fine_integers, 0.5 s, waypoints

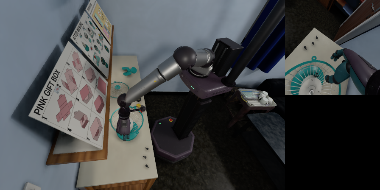R 617 143 191, -7 -29 -96, 32 90 -29, 60, tips 15 9 124, 24 84 125, 6 85 125, -10 41 66, -22 39 59. Base. Camera 730 540 957, -30 -62 -73, -93 37 8
61673,14265,19072,-5149,-30430,4626,6039,1529,927,12434,2376,8437,12512,645,8495,12501,-1007,4073,6614,-2156,3943,5947,0,0,0

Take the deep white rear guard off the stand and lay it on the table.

61683,14388,15909,-5147,-30423,4628,3450,1530,2190,12440,2375,6955,12515,643,6976,12499,-1007,3973,6614,-2084,3956,5898,-10,19,0
